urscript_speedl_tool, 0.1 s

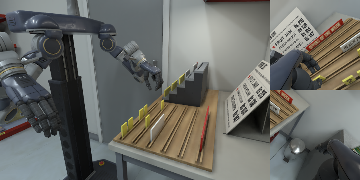R -259 203 383, 0 100 0, 88 0 -47, 96, tips 15 -12 123, 21 106 124, 4 106 125, -13 107 122, -28 104 102. L 88 228 779, 8 100 -3, -87 9 48, 21, tips 15 -29 124, 24 -64 125, 6 -64 125, -10 -40 66, -22 -39 60. Base. Camera 378, -1 29 96, 100 3 0

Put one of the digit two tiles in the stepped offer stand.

speedl(in_tool([0.000, 0.000, 0.000, 0.00, 0.00, 0.00]), a=5) # right
rq_move(0) # right
set_thumb([0.000, 0.000, 0.000]) # right
set_index([0.000, 0.000, 0.000]) # right
set_middle([0.000, 0.000, 0.000]) # right
set_ring([0.000, 0.000, 0.000]) # right
set_little([0.000, 0.000, 0.000]) # right
speedl(in_tool([0.158, 0.059, 0.128, 0.00, 0.00, 0.00]), a=5) # left
rq_move(200) # left
set_thumb([0.000, 0.000, 0.000]) # left
set_index([0.000, 0.000, 0.000]) # left
set_middle([0.000, 0.000, 0.000]) # left
set_ring([0.000, 0.000, 0.000]) # left
set_little([0.000, 0.000, 0.000]) # left
set_base([0.000, 0.000, 0.00])
